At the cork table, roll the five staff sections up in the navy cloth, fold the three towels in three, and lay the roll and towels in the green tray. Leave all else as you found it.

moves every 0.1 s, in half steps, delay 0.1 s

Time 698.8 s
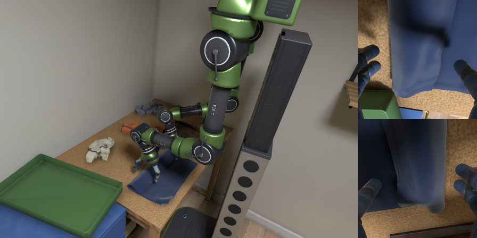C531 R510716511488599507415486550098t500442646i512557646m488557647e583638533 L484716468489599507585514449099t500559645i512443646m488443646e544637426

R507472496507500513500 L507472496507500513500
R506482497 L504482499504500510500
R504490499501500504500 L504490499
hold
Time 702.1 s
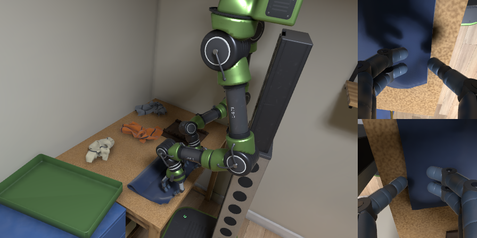C531 R542723494493600504414492551025t500478646i512520647m488520647e598635544 L516723448494600504586507449025t500522645i512479646m488480646e568630409

hold
hold
R500500500
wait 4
R499500501
hold
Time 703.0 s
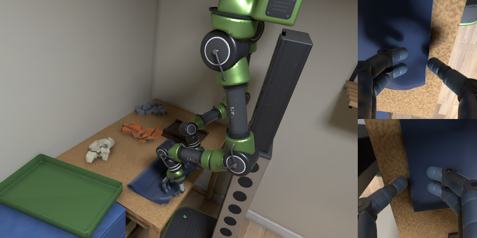C531 R542723493494600503414493551025t500478646i512520647m488520647e598635544 L517723448494600503586507449025t500522645i512479646m488480646e568630409

hold
hold
R501506499 L501504499
R501512499 L501510499
R501520499 L504520499
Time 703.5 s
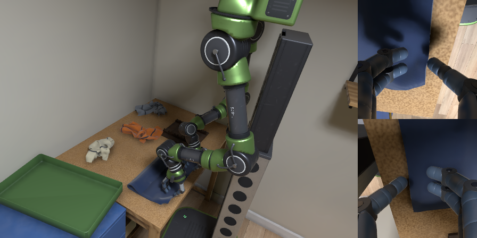C531 R542724493494600503414493551025t500478646i512520647m488520647e598635544 L517724448494600503586507449025t500522645i512479646m488480646e567630409

R503526500500500497500 L506526497499500499500
R503524500 L506524497
R500520500 L506518497
L501510499
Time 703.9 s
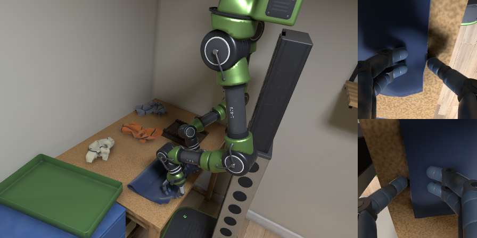C531 R542728493495600504414494551025t500478646i512520647m488520647e596636543 L517728447495600503586506449025t500522645i512479646m488480646e566630410

hold
R500504500 L500502500
Ri500501500m500501500
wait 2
R499504501t500505500i500496500m500496500 L499502501t500495500i500504500m500504500
R494504503 L496502504
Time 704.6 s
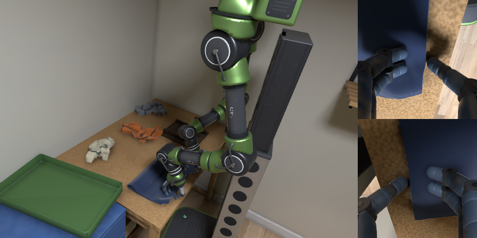C531 R542728493495600503414494551025t500478645i512521646m488521646e596636542 L518728447495600503586506449026t500522645i512479646m488479646e566631410

R493504504i500495500m500496500 L493502504i500504500m500504500
R492504506t500506500i500495500m500495500 L493502504t500495500i500505500m500505500
R492504506i500495500m500495500 L493502504t500495500
R492504506t500506500i500495500m500495500 L492502506t500495500i500505500m500504500
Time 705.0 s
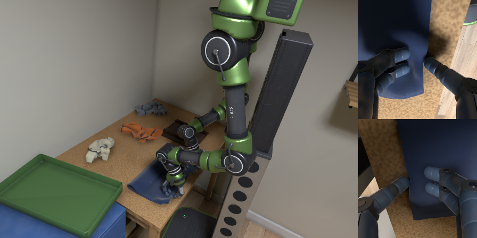C531 R541728493495600503414494551018t500481646i512517647m488517646e595636542 L517728448495600503586506449017t500517645i512483646m488483646e566631410

R493506504t500506499i500495500m500495500 L493502504t500495500i500505500m500504500
R493506504t500506499i500495500m500495500 L493502504t500495500i500504500m500504500
Rt500506499i500495500m500495500 Lt500495500i500504501m500504501
Rt500505500i500495500m500495500 Lt500495500i500504501m500504501
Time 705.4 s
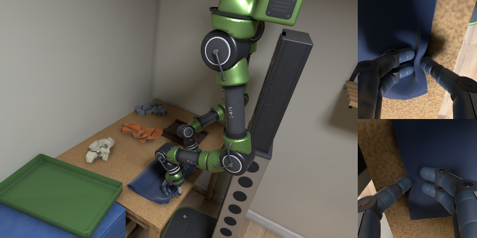C531 R540728494495600503414494551008t500486646i512511646m488511646e595636541 L516729448495600503586506449006t500512646i512488646m488489646e565631411

Rt500505500i500496500m500496500 Lt500494499i500504500m500504500
Rt500505500i500495500m500495500 Lt500494499i500505500m500505500
Rt500506500i500495500m500495500 Lt500498499i500506500m500506500
Rt500506500i500497500m500499500 Li500501500
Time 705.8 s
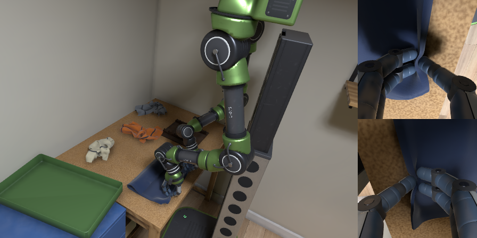C531 R540728494495600504414494551001t500490646i512508647m488508647e595636541 L515728449495600503586506449001t500509646i512491647m488492647e565631411

Rt500506497i500496498m500496498 Lt500493497i500504498m500504498
Rt500514493i500489495m500489495 Lt500484493i500510495m500510495
Rt500521488i500483492m500482492 Lt500477489i500516493m500516492
Rt500522487i500482491m500481491 Lt500476487i500518492m500518491
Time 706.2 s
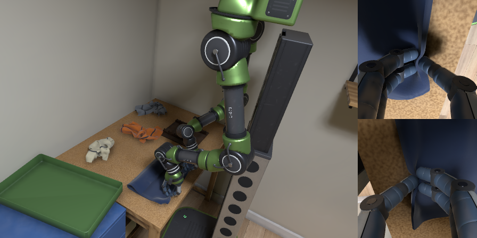C531 R540728494495600503414494551000t500493646i512507647m488508647e595636541 L515728449494600503586506449000t500509646i512492647m488493647e565631411

Rt500519489i500483492m500482492
hold
R504502501 L501500499
R506498500500500500500 L500496500
R506488500501500501500 L497486500501500501500
